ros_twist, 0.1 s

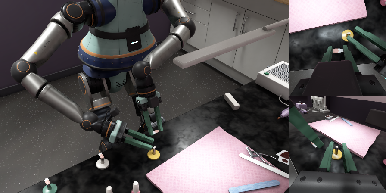R 541 -199 59, 71 66 -26, 68 -73 0, 23. L 504 -145 69, 41 -1 -91, -3 -100 -1, 31. Camera 1106 -625 793, -65 47 -60, 57 82 1

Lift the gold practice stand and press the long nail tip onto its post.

right_twist: {linear: {x: 0.006, y: 0.007, z: -0.025}, angular: {x: 0.00, y: 0.00, z: 0.00}}
right_gripper: {position: 0.023}
left_twist: {linear: {x: 0.022, y: 0.045, z: 0.136}, angular: {x: 0.00, y: -0.01, z: -0.15}}
left_gripper: {position: 0.028}
